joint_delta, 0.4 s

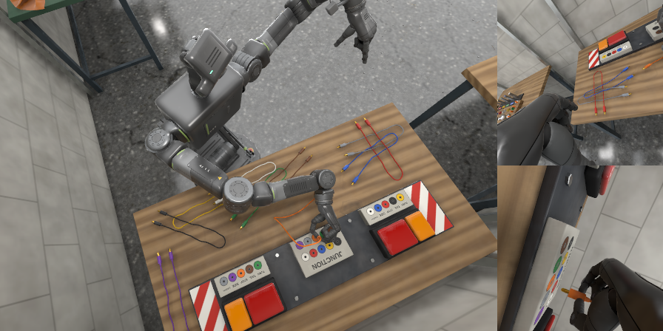R joints 104 -3 -108 57 -147 98 -151, 681 -104 924, 11 -93 -36, 99 12 0, 1, tips 18 34 106, 18 57 108, 6 45 62, -10 43 55, -22 42 50. L joints 21 98 40 105 100 -102 20, 355 452 1137, 0 0 -100, -100 0 0, 72, tips 15 12 123, 15 -106 124, 6 -44 75, -10 -40 66, -21 -39 59. Torso joints 181. Base. Camera 517 -243 1781, -23 21 -95, 75 66 -4

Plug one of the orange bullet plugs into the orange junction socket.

R487494494493483499516499t501512493i503487492m500500500r500500500l500500500 L499500500500500500500500t500500500i500500500m500500499r500500500l500500500 B500500500
